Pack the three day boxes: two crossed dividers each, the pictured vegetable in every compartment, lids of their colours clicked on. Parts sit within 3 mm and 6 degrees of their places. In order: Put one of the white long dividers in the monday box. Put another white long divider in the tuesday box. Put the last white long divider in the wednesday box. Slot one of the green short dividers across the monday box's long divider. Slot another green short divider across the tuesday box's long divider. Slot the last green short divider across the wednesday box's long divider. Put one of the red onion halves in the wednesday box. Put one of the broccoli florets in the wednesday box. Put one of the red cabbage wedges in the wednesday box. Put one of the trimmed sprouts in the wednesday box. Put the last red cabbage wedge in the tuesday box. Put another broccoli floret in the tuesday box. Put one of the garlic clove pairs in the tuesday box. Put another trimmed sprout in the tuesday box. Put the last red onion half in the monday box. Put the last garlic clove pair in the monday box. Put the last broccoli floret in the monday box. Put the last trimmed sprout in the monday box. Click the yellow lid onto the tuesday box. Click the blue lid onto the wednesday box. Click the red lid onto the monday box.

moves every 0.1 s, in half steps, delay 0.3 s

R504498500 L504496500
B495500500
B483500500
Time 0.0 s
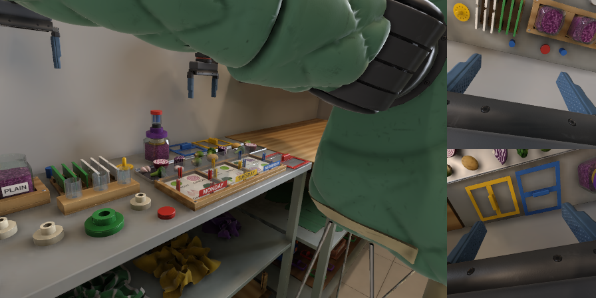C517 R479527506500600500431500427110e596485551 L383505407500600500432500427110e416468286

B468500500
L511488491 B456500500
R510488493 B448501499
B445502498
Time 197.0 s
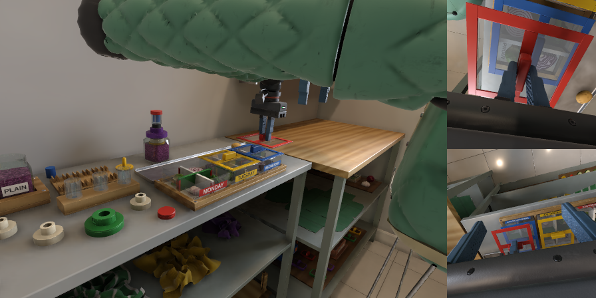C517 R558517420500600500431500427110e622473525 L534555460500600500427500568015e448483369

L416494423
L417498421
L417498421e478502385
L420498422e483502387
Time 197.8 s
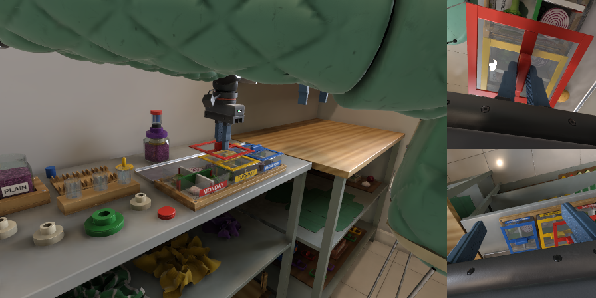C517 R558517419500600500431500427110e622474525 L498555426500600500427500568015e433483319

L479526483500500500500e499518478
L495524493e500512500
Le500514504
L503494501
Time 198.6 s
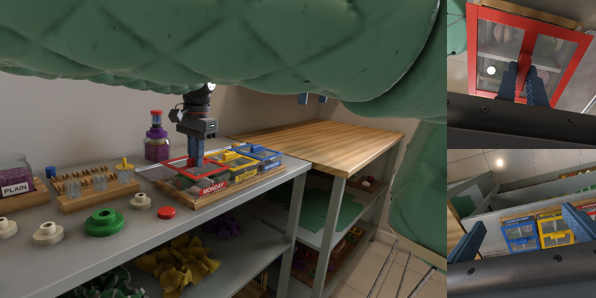C517 R558517419500600500431500427110e622474525 L482563412500600500427500568015e432487298

L506498504
hold
L505496502
hold
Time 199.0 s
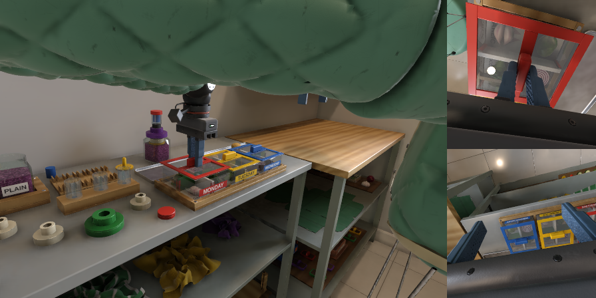C517 R558517419500600500431500427110e622473525 L482562412500600500427500568015e432487298

hold
L502498499
L502508499
L503518501
L503518501
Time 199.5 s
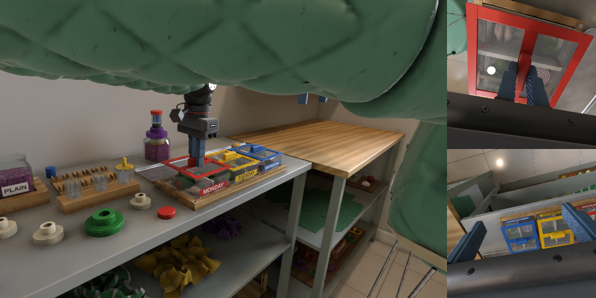C517 R558517419500600500431500427110e622473525 L483562413500600500427500568015e432487299

L503512501
L503514501
L503518501
L503524501
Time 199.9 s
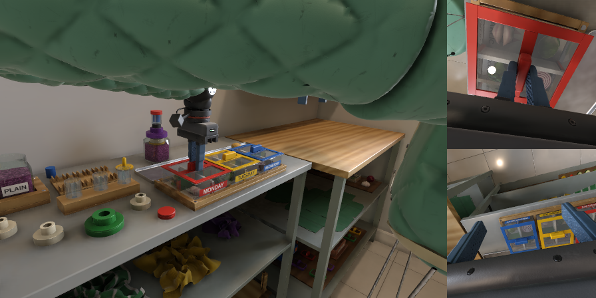C517 R558517419500600500431500427110e622473525 L483565413500600499427500568015e432489300

L503528501
hold
hold
L503516501
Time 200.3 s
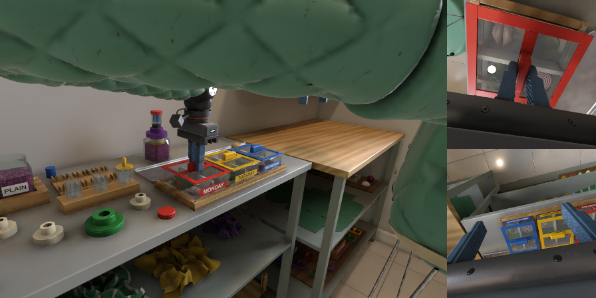C517 R558517419500600500431500427110e622474525 L483566412500600500427500568015e432489300

L503506501
L503502501e500500504
hold
hold
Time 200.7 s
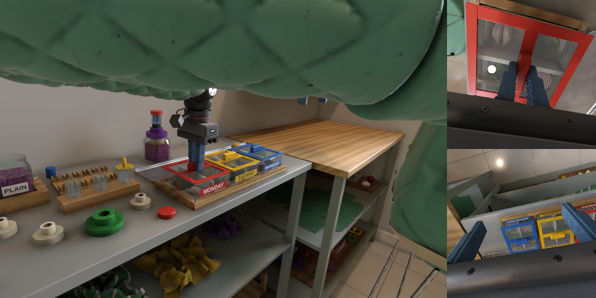C517 R558517419500600500431500427110e622474525 L483566412500600500427500568015e432489300

hold
L504496498500500500500
hold
hold
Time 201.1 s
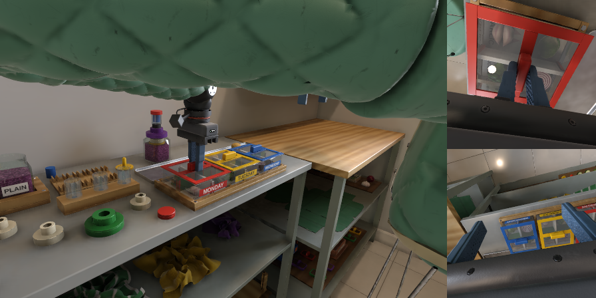C517 R558517419500600500431500427110e622474525 L483566413500600500427500568015e432488300

hold
L503496501500500500515
hold
hold
hold
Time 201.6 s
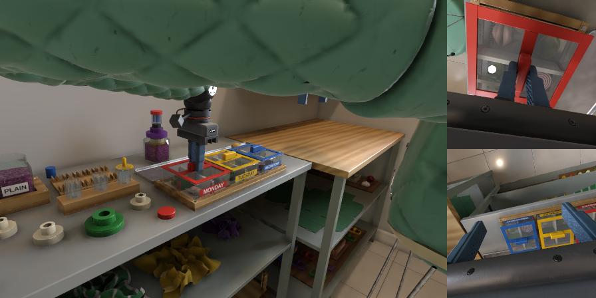C517 R558517419500600500431500427110e622473525 L483566412500600500427500568015e432488300

L502498499
hold
hold
L503482501500500500540
L504460500500500500540
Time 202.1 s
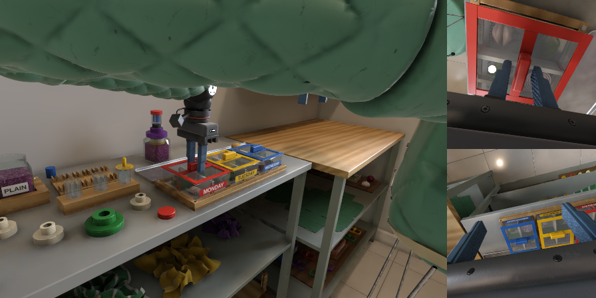C517 R558517419500600500431500427110e622473525 L483565412500600500427500568030e432488300

L507434497500500500540
L512416493500500500525
L524414481e503464492
L535418469e504464489
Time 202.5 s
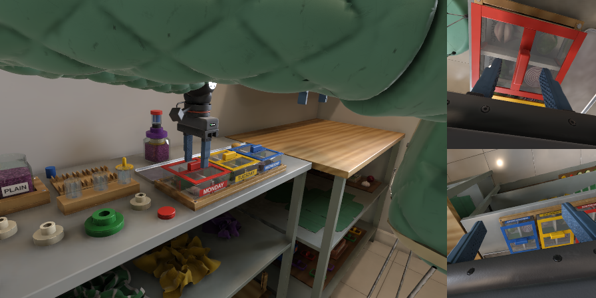C517 R558517419500600500431500427110e622473525 L483562413500600500427500568055e432487299

L539438465e504476489
L538456466e502482486
L532474473
L523482483500500500500
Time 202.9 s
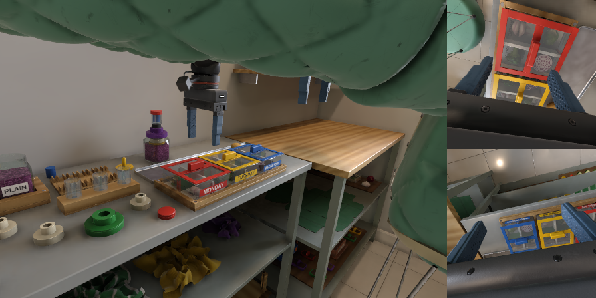C517 R558517419500600500431500427110e622473525 L488542408500600500427500568080e433479296

L512492493
hold
L504498498
hold
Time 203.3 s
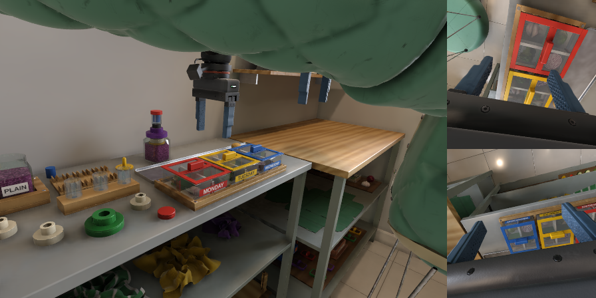C517 R558517419500600500431500427110e622473525 L494538403500600500427500568080e434475293

hold
hold
hold
hold
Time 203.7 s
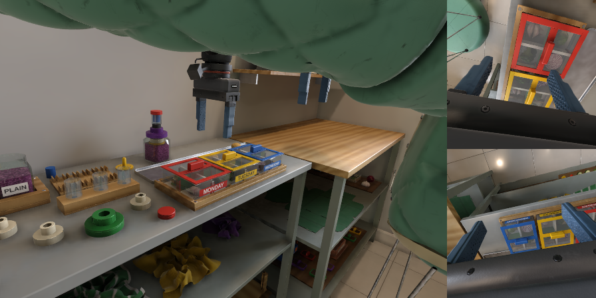C517 R558517419500600500431500427110e622473525 L494538402500600500427500568080e434475292

hold
hold
hold
hold
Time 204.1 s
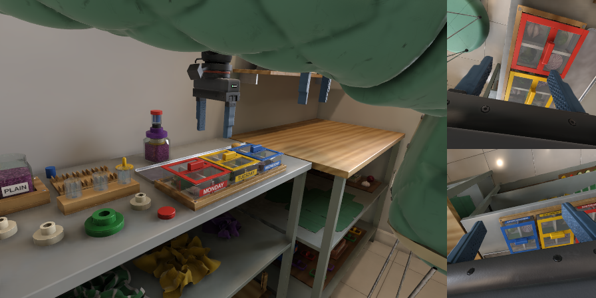C517 R558517419500600500431500427110e622473525 L494538402500600500427500568080e434475292

done
